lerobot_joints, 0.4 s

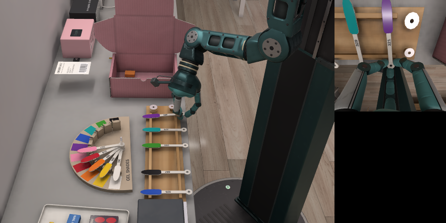R joints 74 -10 87 40 -86 74, 208 -184 29, 1 -1 -100, -90 -44 0, 13, tips 0 -14 153, 15 8 152, -12 7 152. Torso joints 839. Base. Camera 869 624 897, -46 -62 -64, -82 58 3
{"j1.pos": 73.6, "j2.pos": -10.1, "j3.pos": 87.5, "j4.pos": 39.7, "j5.pos": -86.1, "j6.pos": 74.2, "grip.pos": 9, "thumb_x.pos": 0.0, "thumb_y.pos": -13.8, "thumb_z.pos": 152.7, "index_x.pos": 14.5, "index_y.pos": 8.4, "index_z.pos": 152.4, "middle_x.pos": -12.3, "middle_y.pos": 7.1, "middle_z.pos": 152.3, "t1.pos": 839.0, "forward.pos": 0.0, "left.pos": 0.0, "turn_left.pos": 0.0}

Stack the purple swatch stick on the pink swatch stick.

{"j1.pos": 64.4, "j2.pos": -17.5, "j3.pos": 102.8, "j4.pos": 47.1, "j5.pos": -76.5, "j6.pos": 77.6, "grip.pos": 0, "thumb_x.pos": 0.0, "thumb_y.pos": -10.6, "thumb_z.pos": 151.2, "index_x.pos": 9.9, "index_y.pos": 5.6, "index_z.pos": 150.9, "middle_x.pos": -8.4, "middle_y.pos": 4.7, "middle_z.pos": 150.2, "t1.pos": 839.0, "forward.pos": 0.0, "left.pos": 0.0, "turn_left.pos": 0.0}
